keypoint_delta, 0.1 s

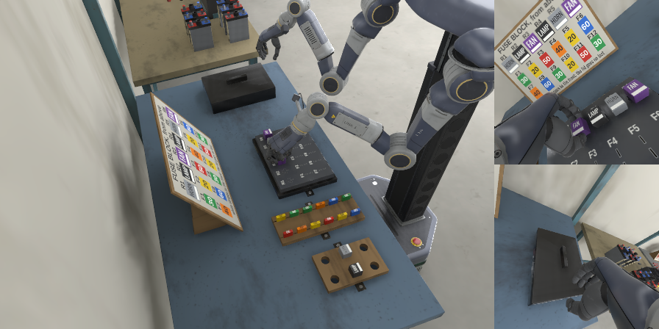R 21 826 1309, 0 100 -1, -96 0 30, 30, tips 15 25 124, 21 69 125, 4 69 125, -12 70 122, -28 72 109. L 36 930 848, -2 100 0, 96 2 29, 23, tips 14 -26 124, 24 -64 125, 6 -65 125, -10 -43 56, -22 -42 51. Base. Camera 993, -6 75 66, 100 8 0

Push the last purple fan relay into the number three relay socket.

R499500500504500498496500501t500500500i500500500m500500500r500500500l500500500 L499498499505501502496501499t500502500i500498500m500498500r500501500l501500500
